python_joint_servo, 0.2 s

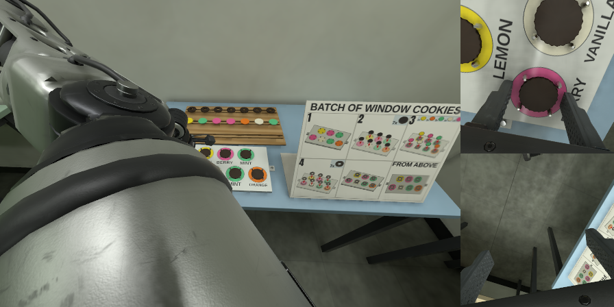R joints 111 42 -66 115 -56 115 -95, 305 -153 400, 0 0 -100, 0 100 0, 110. L joints 57 115 -109 135 -121 47 -5, 139 414 24, 0 0 -100, -58 -82 0, 58. Torso joints 481. Base. Head 57 50. Camera 82 65 499, 35 54 -77, 84 -54 0
right.servo_j([1.943, 0.727, -1.157, 2.013, -0.985, 2.007, -1.661])
right.gripper.move(0.110)
left.servo_j([0.996, 2.009, -1.911, 2.362, -2.103, 0.813, -0.090])
left.gripper.move(0.058)
torso.move(0.481)
base.move(0.000, 0.000, 0.000)
head.move(0.996, 0.872)

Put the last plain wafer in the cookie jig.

left.servo_j([0.994, 2.021, -1.891, 2.373, -2.083, 0.827, -0.103])
head.move(0.994, 0.872)
